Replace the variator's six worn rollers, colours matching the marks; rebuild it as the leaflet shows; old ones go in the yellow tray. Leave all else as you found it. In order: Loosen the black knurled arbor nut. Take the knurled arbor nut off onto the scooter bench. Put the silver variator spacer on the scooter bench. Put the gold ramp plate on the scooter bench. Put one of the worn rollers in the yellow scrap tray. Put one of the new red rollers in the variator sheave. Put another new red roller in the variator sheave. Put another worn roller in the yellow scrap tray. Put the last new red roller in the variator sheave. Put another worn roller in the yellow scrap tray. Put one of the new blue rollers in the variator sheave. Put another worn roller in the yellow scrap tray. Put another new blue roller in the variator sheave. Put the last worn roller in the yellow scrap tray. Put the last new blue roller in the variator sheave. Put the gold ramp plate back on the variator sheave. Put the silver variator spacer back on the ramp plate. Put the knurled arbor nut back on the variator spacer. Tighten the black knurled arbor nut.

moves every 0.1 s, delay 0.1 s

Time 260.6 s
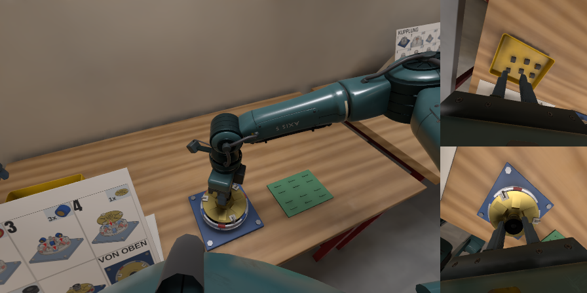C545 R500622323500600499528501596034e571541318 L361606326499600502584500554025e366537250 E492545

R500500501501514500500
R500500501501537500500e501498499
R500500501500552500500
R500500501500557499500
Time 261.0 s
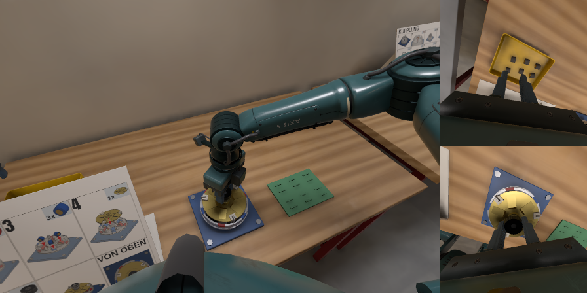C545 R500620323500600500569501572034e571539318 L361604326499600502584500554025e366536250 E492545

R500500500500558500500
R500500500500557500500
R500500500500557500500e500499500
R500500500500557500500
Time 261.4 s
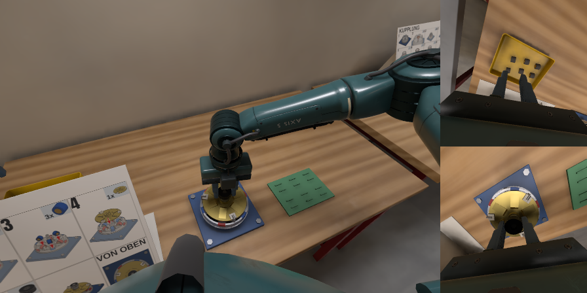C545 R500620323499600500600501492034e571540318 L361604326499600502584500554025e366537250 E492545

R500500500500557499500
R500500500500557499500
R500500500499557500500e500502500
R500500500499557500500
